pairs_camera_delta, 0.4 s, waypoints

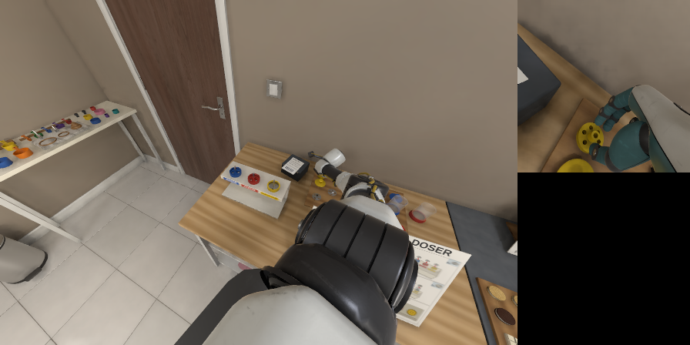R 364 -3 974, 0 68 73, 41 -67 62, 23, tips 15 27 125, 23 66 126, 7 66 125, -10 40 66, -21 39 60. Base. Head -49 47. Camera 757, 0 -68 -73

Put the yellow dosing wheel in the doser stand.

position x=-1 y=+8 z=+10 rotation rx=+0.1 ry=+0.1 rz=-0.1 grip=-13 thumb thumb_x=+0 thumb_y=+8 thumb_z=+0 index index_x=+0 index_y=-8 index_z=+0 middle middle_x=+0 middle_y=-7 middle_z=+0 little little_x=+0 little_y=+0 little_z=+0 | base forward=+0 left=-1 turn_left=+0.0
